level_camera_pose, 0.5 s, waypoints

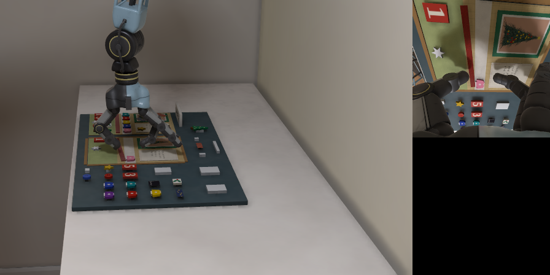R -184 654 1702, 4 100 1, 99 -4 14, 49, tips 0 -37 160, 30 121 160, 0 35 162, -30 124 157. Camera 1542, 1 34 94, 100 -3 0
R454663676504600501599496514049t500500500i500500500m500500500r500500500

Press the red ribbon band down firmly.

R450665673503600501599497514027t500509498i500504496m500487498
